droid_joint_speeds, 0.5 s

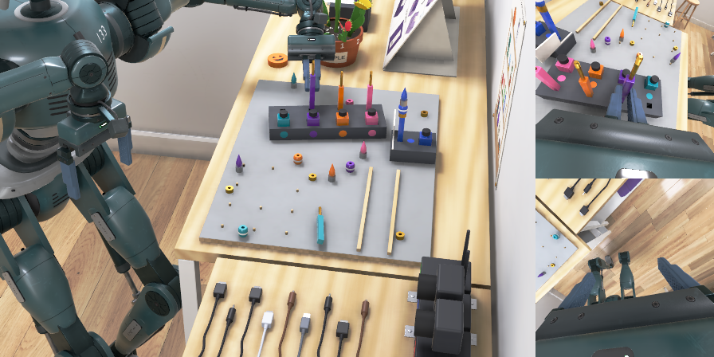R joints 128 50 -101 114 -60 97 -116, 368 -195 1089, 0 0 -100, 0 -100 0, 110. L joints 117 117 -118 91 -49 76 -84, 310 516 904, 49 -63 -60, -79 -62 1, 11. Torso joints 345. Base. Camera 1330 -985 1967, -49 64 -59, 80 60 -1

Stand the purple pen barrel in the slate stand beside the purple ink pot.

[0.00, -0.01, 0.00, 0.00, 0.00, 0.00, 0.00, 0.00, 0.00, -0.01, -0.06, -0.03, 0.02, -0.02, -0.05, 1.00, 0.000, 0.000, 0.000, 0.000]
